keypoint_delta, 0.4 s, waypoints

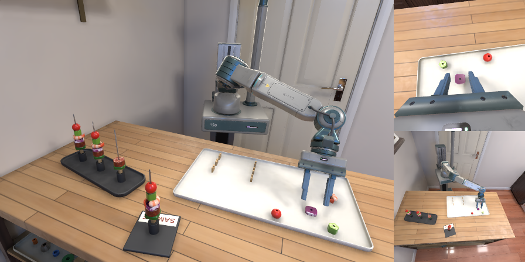R 332 417 477, -23 82 -53, -92 0 40, 43. Camera 471, 1 42 91, 100 -3 0

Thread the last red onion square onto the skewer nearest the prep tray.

R499531500496501502507501497
